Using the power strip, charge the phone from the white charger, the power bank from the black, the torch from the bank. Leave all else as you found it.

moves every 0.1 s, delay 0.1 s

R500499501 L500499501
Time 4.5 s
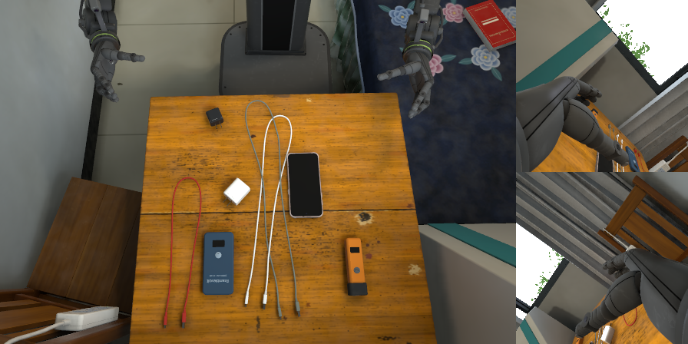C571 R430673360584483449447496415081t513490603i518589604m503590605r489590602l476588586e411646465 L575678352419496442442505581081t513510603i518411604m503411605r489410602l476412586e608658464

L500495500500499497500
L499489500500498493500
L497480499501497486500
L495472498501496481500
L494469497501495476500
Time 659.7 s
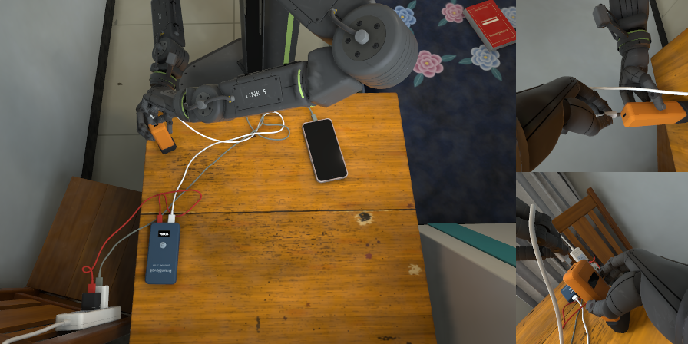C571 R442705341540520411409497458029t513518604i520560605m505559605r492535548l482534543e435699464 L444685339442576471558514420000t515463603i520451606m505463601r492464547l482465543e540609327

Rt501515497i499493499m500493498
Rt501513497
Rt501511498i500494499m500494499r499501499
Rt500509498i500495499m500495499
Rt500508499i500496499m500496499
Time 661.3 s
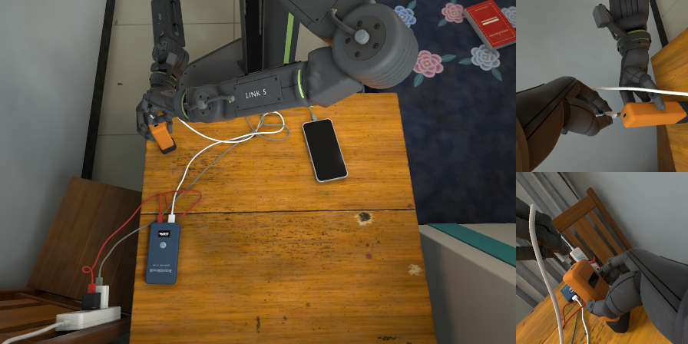C571 R442705341540520411409497458030t513518605i520560605m505560606r491536547l482535543e435699464 L444685339442576471558514420000t515463603i520451606m505463601r492464547l482465543e540609327

Rr500500501
Rt501509498
hold
hold
hold
Rt500510498i499495499m499495498
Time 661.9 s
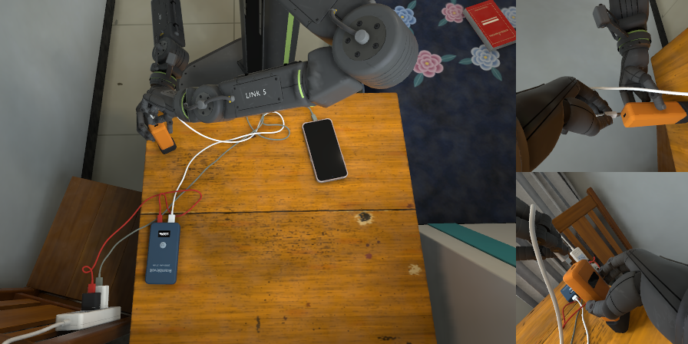C571 R442705341540520411409497458030t513518604i520560605m505560606r491536548l482535543e435699464 L444685339442576471558514420000t515463603i520451606m505463601r492464547l482465543e540609327

Rt501515497i499492499m499492498
Rt501519495i499491498m500491497r500500499
Rt501520495i499491498m500491497
Rt501517496i499492498m500492497
Rt501515497m500493498
Rt501514497i499494498m500494498
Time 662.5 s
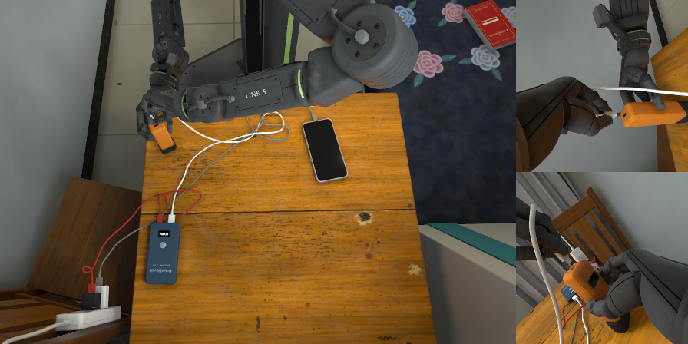C571 R442705341540520411409497458029t513518604i520560605m505559605r491536547l482535543e435699464 L444685339442576471558514420000t515463603i520451606m505463601r492464547l482465543e540609327

Rt501513498i499494499
Rt501512498i500495499m500495499
Rt501514497i500494499m500494498
Rt501512498
Rt501510498i499495499m499495499
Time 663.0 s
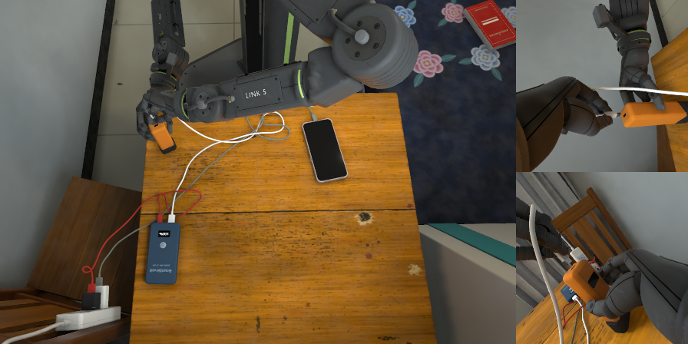C571 R442705341540520411409497458030t513518605i520560605m505560606r491536547l482535543e435699464 L444685339442576471558514420000t515463603i520451606m505463601r492464547l482465543e540609327

Rt501509498i499496499m499496499
L500500501500501500500
Rt500510498 L500501501500502500500
Rt501513497i500494499m500494498 L500502500499503500500
Rt501518496i499491498m500492497 L500502500499503500500
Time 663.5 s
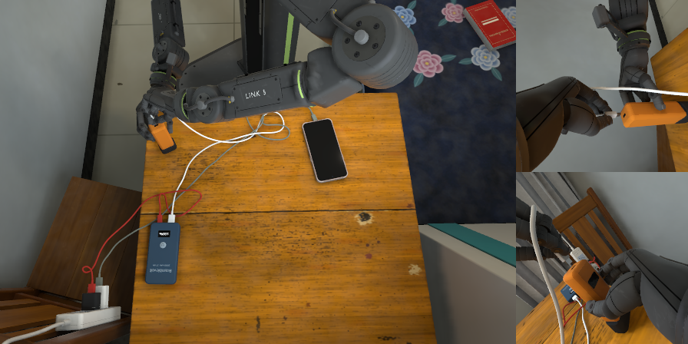C571 R442705341540520411409497458030t513517604i520560605m505560606r491536547l482535543e435699464 L444685339441576471558514419000t515463603i520451606m505463601r492464547l482465543e540609327

L501502500499503500500
hold
Rt501516496i499492498 L500501501
Rt501515497i499493499m500493498 L500500501500501500500
Rt501514497
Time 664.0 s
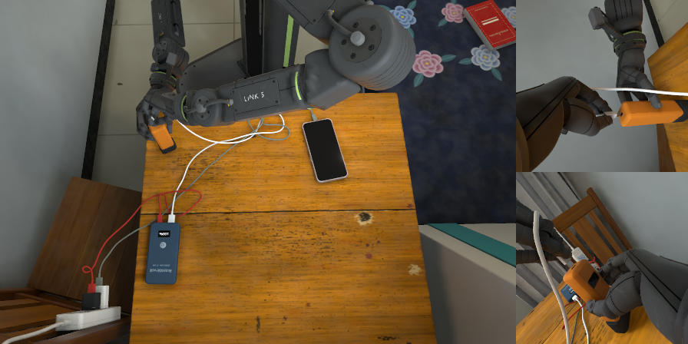C571 R442705341540520411409497458029t513518604i520560605m505560605r491536547l482535543e435699464 L444686339440576473554513417000t515463603i520451606m505463601r492464547l482465543e539608326

Rm500494498
Rt500512498i500494499
Rt500511498m500495499
Ri500495499
hold
hold
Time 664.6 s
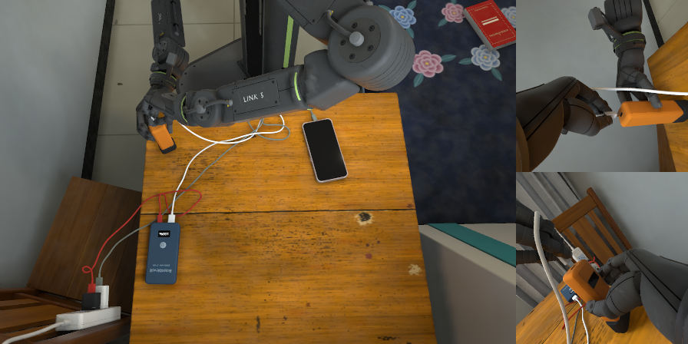C571 R442705341540520411409497458030t513518605i521560605m505560606r491536547l482535543e435699464 L444686339440576474554514417000t515463603i520451606m505463601r492464547l482465543e538608326

hold
Rt500509498m500496499
Rt500508499i499496499
Rt500507499i499497499r500500501
Rr500499501l501500501
Rt501510498i500496499
Rt501513497i500494499m500494498
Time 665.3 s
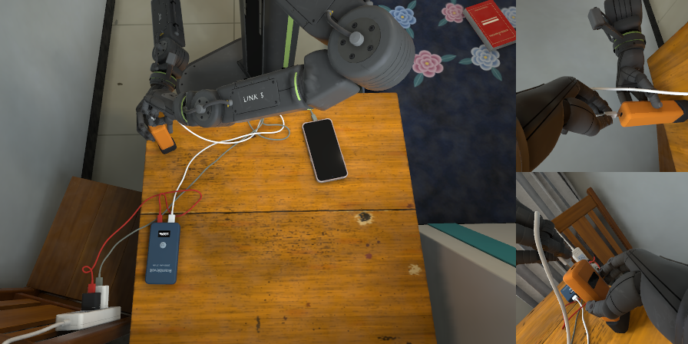C571 R442705341540520411409497458030t513517605i520560605m505560606r491536548l482535543e435699464 L444686339440576474554514417000t515463603i520451606m505463601r492464547l482465543e538608326

Rt501515497i499493499m500493498r500501499l500500499
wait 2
Rt501513497r500500499
Rt501511498i500494499m499494498
Rt500509498i500495499m499495499
Rm500496499
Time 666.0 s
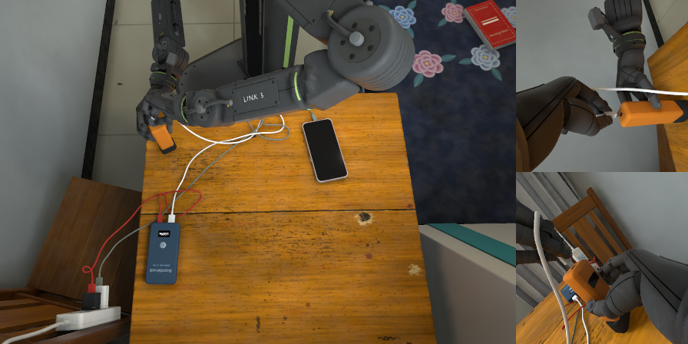C571 R442705341540520411409497458030t513518605i520560605m505560606r492536547l482535543e435699464 L444686339440576474554514417000t515463603i520451606m505463601r492464547l482465543e539608326

Rt500508499i499496499r500500501
Rl500500501
Rt501511498i499495499m500495498
Rt501512498i500494499r500500499
Rl500500499
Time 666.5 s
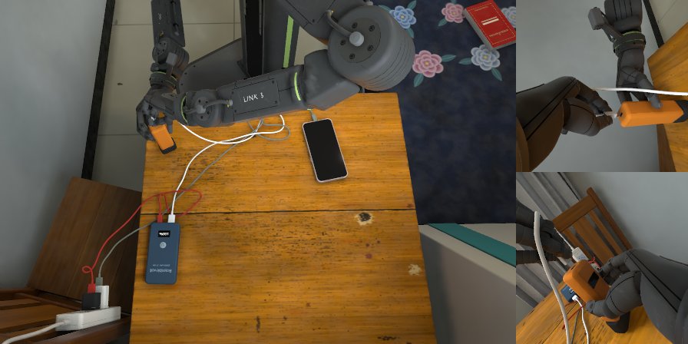C571 R442705341540520411409497458030t513518605i520560605m505560606r492536548l482535544e435699464 L444686339440576474554514417000t515463603i520451606m505463601r492464547l482465543e539608326

hold
Rt500511498
Rt500510498i499495499
Rt500509498m500496499
Ri499496499r500500501l501500501
hold
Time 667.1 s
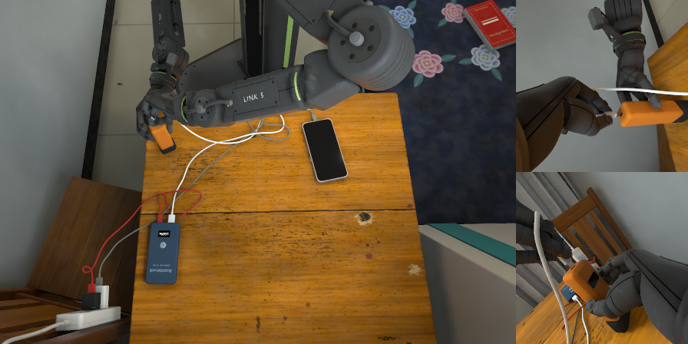C571 R442705341540520411409497458030t513518605i520560605m505560605r492536547l481535543e435699464 L444686339440576474554514417000t515463603i520451606m505463601r492464547l482465543e538608326

Rt501512498i499494499m499494499
Rt501516497i499492499m499492498
Rt501517496i499491498r500500499
Rt501516496i499492498l500500499
Rt501512497i500494498m500494498
Rt500509498i500496499m500496499
Rt500507499m500497499l500500501
Rt501511498i499495499m500495499r500500501
Rt501516497i499493499m500493498 L500500501
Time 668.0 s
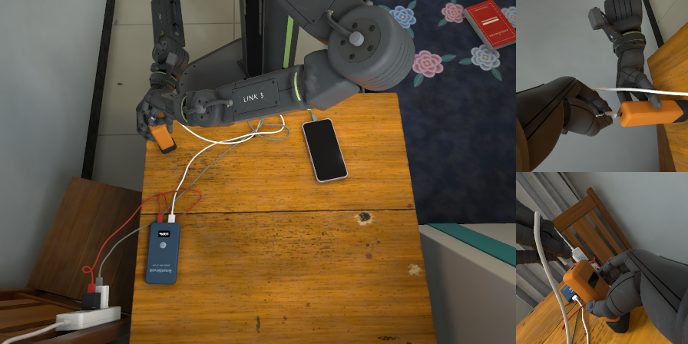C571 R442705341540520411409497458030t513517605i520560605m505560606r492536547l482535543e435699464 L444686339440576474554514417000t515463603i520451606m505463601r492464547l482465543e538608326

Ri499492499r499500500 L500501501
Rl500500499 L500502501
Rt500512497i499494498m500494498r500501499 L500502501
Rt500509498i500495499m500496499 L501502501
Rt500507499i500496499m500497499 L501502501
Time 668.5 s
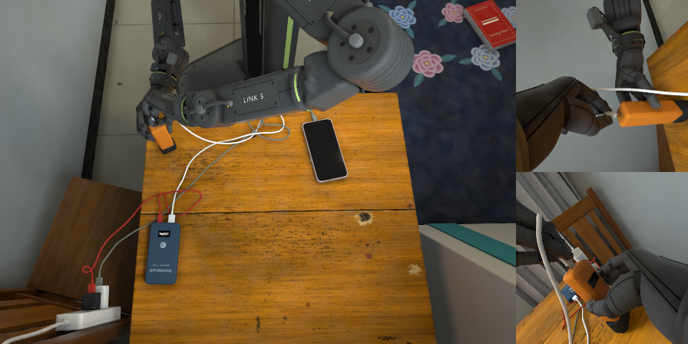C571 R442705341540520411409497458029t513518605i520560605m505560606r491536547l481535543e435699464 L444686339440576474554514417000t515463603i520451606m505463601r492464547l482465543e538609326

Rt500508499m500496499r500499501l501500501 L500502501t502474486i497519492m499505497
Rt500511498i499495499m500495499 Lt503472484i496520491m499506497
Lt504469481i497522490m499508496
Rr500501499 Lm500507495
Rt501510498l500500499 L500500501m500508494
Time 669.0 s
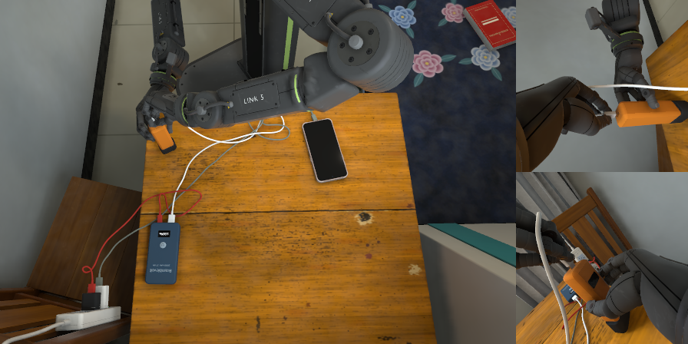C571 R442705341540520411409497458030t513518605i520560605m505560606r492535548l482535544e435699464 L444687339440576474554514417000t513462603i521451606m504463601r492464547l482465543e538609326

Rt500509498
hold
Rr500500501l500500501 Lt504472483i493520491m500507496
Rt500511498 Lt503475486i494518492m500506497
Rt501512498i500494499m500495498 L500500500500499500500t503478488i494516493m500504498
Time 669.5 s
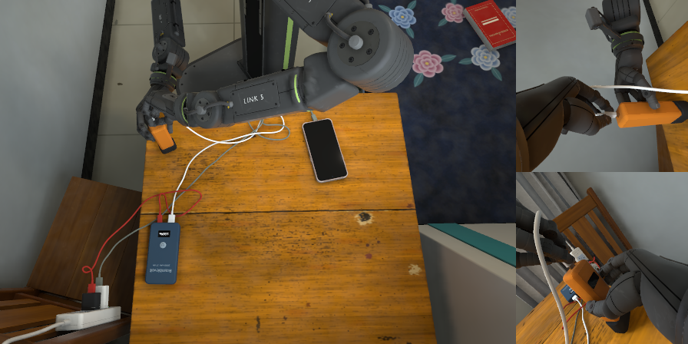C571 R442705341540520411409497458030t513517605i520560605m505560606r492536547l482535543e435699464 L444687339440576474554514417000t513462603i522452606m504463601r492464547l482465543e538610326

Rr500500499l500500499 L500500500501498499500t503479490
L500500500501497499500t502481491i498516494m500503499
Rt500511498 L499500501502497499500t502482491
L499500501502497499500t502482491i499516494m500502499
Rt500510498i499495499 L499500500502497499500t502483492
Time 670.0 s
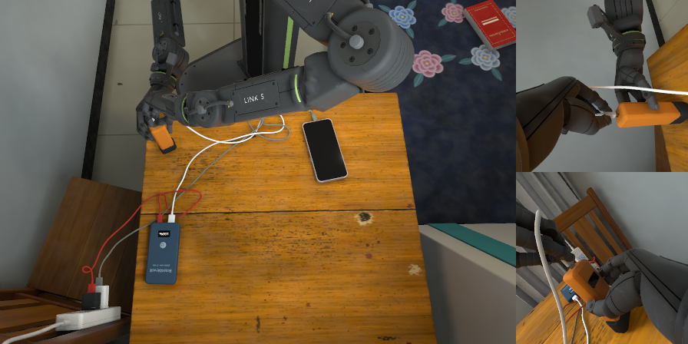C571 R442705341540520411409497458030t513518605i521560605m505560606r492536547l481535543e435699464 L444687339442577473556514419000t513462603i520451607m504462602r492464547l482465543e539609326

Rt500509498m500495499 L500500500502497500500
L500500500501497500500i498515494
hold
Rt500511498i499494499m500494498
Rt500512498i499493499
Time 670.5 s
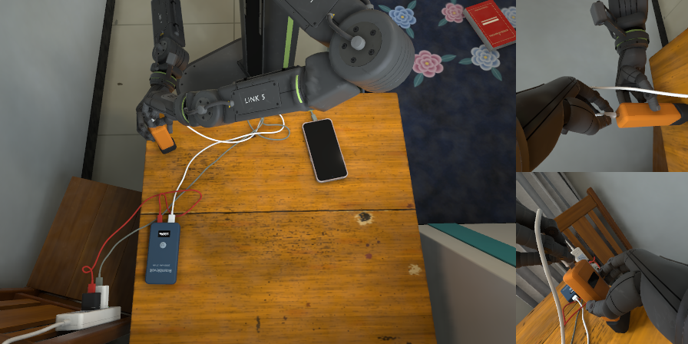C571 R442705341540520411409497458030t513518605i520560605m505560606r492536547l481535542e435699464 L444687339443578473560516421000t513463603i522452606m504462602r492464547l482465543e539610326

hold
Lt502484493i496513495m501502499
Rt500511498i500495499
Rt500508498i500496499m500496499
Rt500507499r500500501l501500501
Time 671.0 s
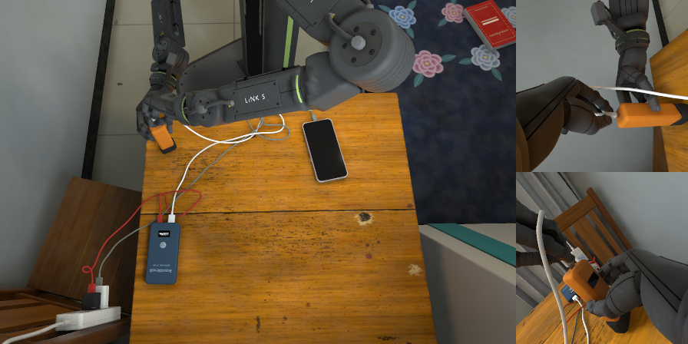C571 R442705341540520411409497458030t513518605i520560605m505560606r492536547l481535542e435699464 L444687339443578473560516421000t513463604i522452606m505462602r492464547l482465543e539610326

Rm500497499
Rt500509498m500496499 L500501501500499500500
Rt501511498i499495499m500495499
L500501501501498500500
Rt501512498i499494499r499500499 L501502500501498500500
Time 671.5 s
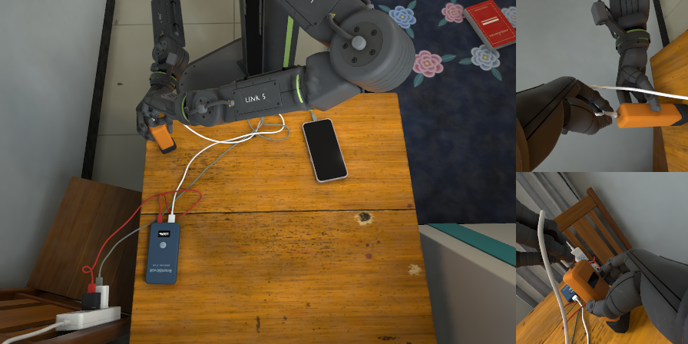C571 R442705341540520411409497458030t513518605i520560605m505560606r492536548l482535543e435699464 L444687339443578473560516422000t514463604i522452606m505462602r492464547l482465543e540610326

Rm500494498l500500499 L501502500501497500500
Rt500511498m500495498 L501502500501497500500
Rt500509498i500495499 L500502500500497500500
Rt500508498i500496499m500496499 L500502500
Rr500500501l500500501 L500502500500498500500
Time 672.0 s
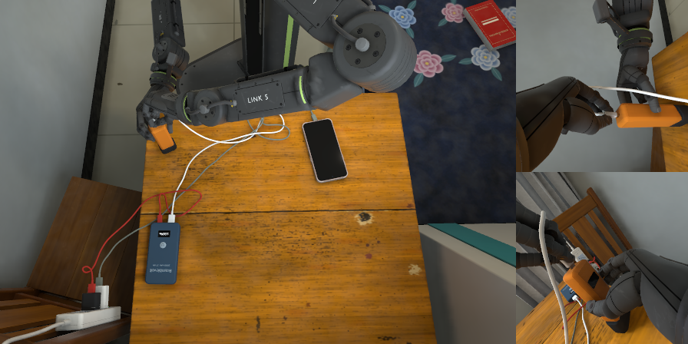C571 R442705341540520411409497458030t513518605i520560605m505560606r491536547l482535543e435699464 L444687339444578472563518424000t514463604i522452606m505462602r492464547l482465543e541612327

Rt500510498i500495499
Rt501515497i499493499m500493498
Rt501519495i499491498m500491497
Rt501518496r500500499
Rt501516496i499492498m499492497l500500499
Rt501514497i499493498m499493498 Lt502481491i495515494m499504498
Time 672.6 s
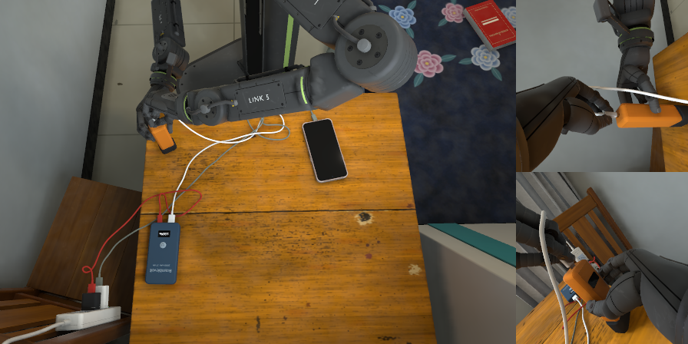C571 R442705341540520411409497458029t513518604i520560605m505560606r491536548l481535544e435699464 L444687339444578471564518425000t514463604i522452606m505462602r492464547l482465543e541613327

Rt501513498i499494499m500494499 Lt502480490i495516494
L500502500
Rm500494498 Lt503480490i497517493m501504498
Rt500510498i500494499m500495498
Rt500507498i500496499m500496498 L500502500
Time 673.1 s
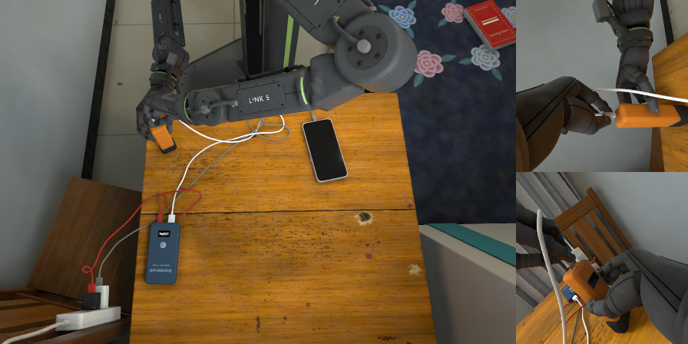C571 R442705341540520411409497458029t513518605i520560605m505560606r491536547l481535543e435699464 L444687339444578471564518425000t512462603i520451607m504462602r492464547l482465543e541613327

Rt500506499i500497499m500497499r500500501l501500501
Rr500499502l501500502
Rt501510498i499496499m500496499
Rt501515497i499493499m500493498r500500501
Rt502519495i499491498m500491497r500501499
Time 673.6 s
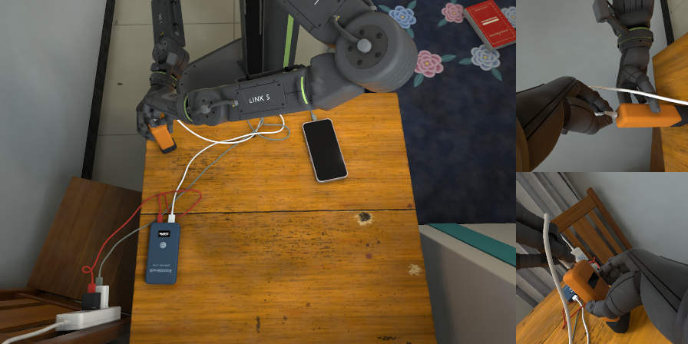C571 R442705341540520411409497458030t513517605i520560605m505560606r491535549l482535544e435699464 L444687339444578471564518425000t514463604i521451607m505463601r492464547l482465543e542613327

Rl500500499
Rt501517496
Rt501515497i499493499m499493498r500500499
Rt501514497
Rt501513497i499494499m500494498l500501499 L499503500500500499500
Rt501511498i500495499m500495499 L499503499500500498500
Rt501509498m500496499 L499503499501500497500
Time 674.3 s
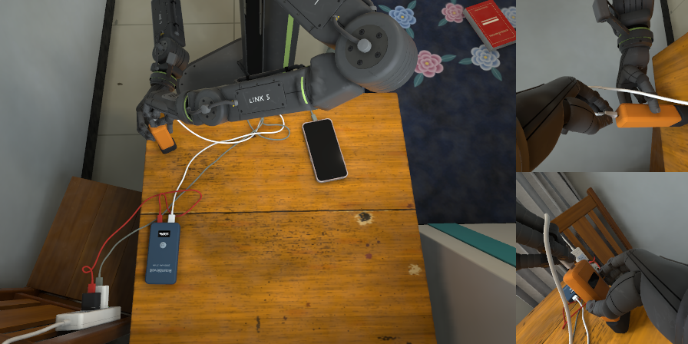C571 R442705341540520411409497458029t513518605i520560605m505560606r491536548l481535543e435699464 L444687339444578471564518425000t514463604i521451607m505463601r492464547l482465543e541613327

Ri500496499 L499503499501500497500
Rt500508499m500496499l501499501 L499503499501500496500
Rt501510498 L499504499501500496500
Rt501514497i499494499m500494498
Rt501515497 L499504499501500497500
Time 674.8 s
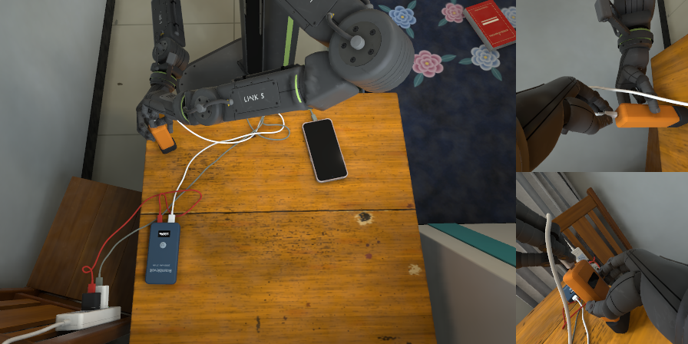C571 R442705341540520411409497458030t513517605i520560605m505560606r491536547l482535543e435699464 L444687339447580473564517425000t514463604i521451607m505463601r492464547l482465543e539610326

Ri499493499m500493498l500500499
Rt501514497
Rt501513498i499494499m500494499
Rt501511498i500495499m500495499
Rt501509499i500496499m500496499
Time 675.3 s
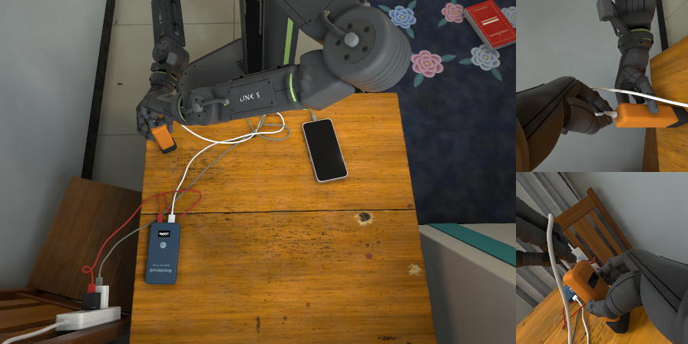C571 R442705342540520411409497458029t513518605i520560605m505560606r491536547l482535543e435699464 L444688339449582474564516425000t514463604i521451607m505463601r492464547l482465543e537608325

Rt501507499i500497499m500497499l500500501
Rt500505499i500498499m500498499r500500501 Lt502477488i496518493m499505498
Rt500505499r500499502l501500502
Rt500506499r500499503l501499503
Rt501512498i499496500m500496499l501499502 L500503500i491515494m500506497
Rt501517496i499493499m500493498r500501500 L500504500
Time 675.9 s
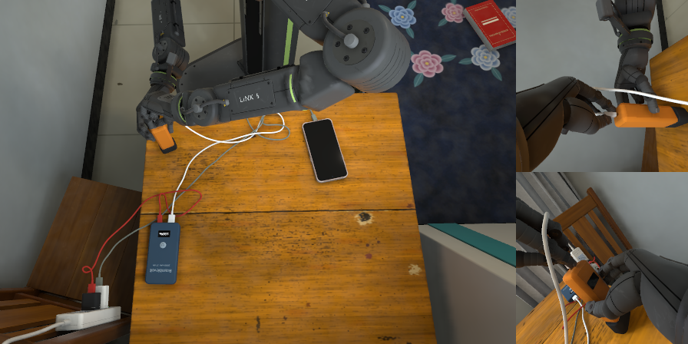C571 R442705341540520411409497458031t513516605i521560605m505560606r492535549l482534545e435699464 L443688339449582474565516425000t513462603i526453606m504463602r492464547l482465543e537608325

Rt502521494i499491498m499491497r500501498l500501499
Rt501517496i499492499m499492498l500501498 L500504499
Rt501514497i499493499m500494498r500501498
Rt501512498i499494499l500501498 L500504499
Rt501509499i500496499m500496499r500500499
Rt500507499i500497499m500497499
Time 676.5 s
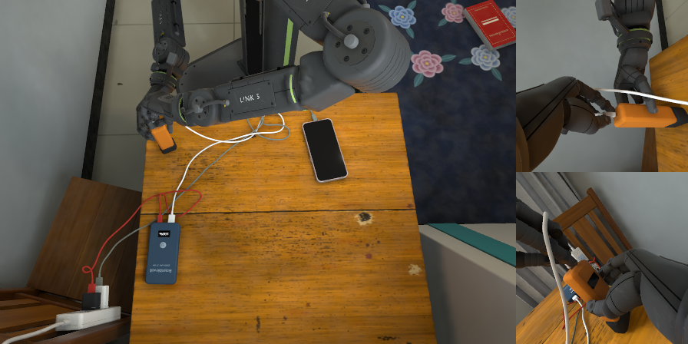C571 R442705341540520411409497458029t513518605i520560606m505560606r492536548l482535544e435699464 L444688339449582474565516425000t512462603i524452607m504463602r492464547l482465543e537609325

Rt500506499m500498499r500499501l500499501
Rt500505499i500498499r500499502l501499502
Ri500498500r500499503l501499503
Rt501508498i500496499m500496499 Li493516493
Rt501513497i499494499m500494498l500500501 Lt503482491i493514494m501503498r500501501l500500501
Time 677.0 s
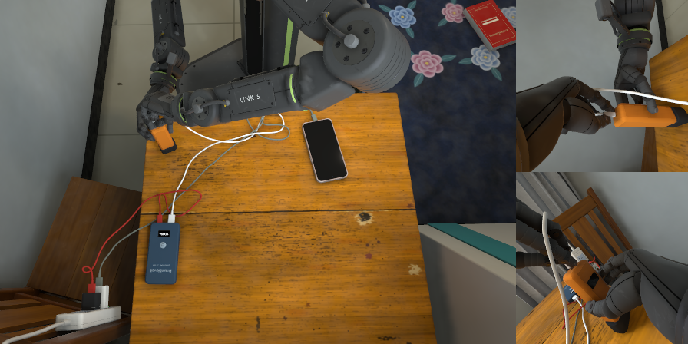C571 R442705341540520411409497458031t513517605i520561605m505560605r492535550l482534545e435699464 L444688338449582474565516425000t512461603i524452607m504463602r492464547l482465543e537609325

Rt501519495i499491498m500491497r500500498l500500499 L500502500t501496497i495505497m501495501r500500503
Rt502521495i499490498m499490497l500500498 L500501501t500510501i498498499m501487503r500502506l501503505
Lt499513502i499497499m501485504l500502504
Rt501519495r500501498l500501499 L500499502t499513502i499498498m501482504r500501503
Rt501517496i499492499m500492498l500501499 L500499502500500500500t499507501i498499498m501485503r500500502l500500501
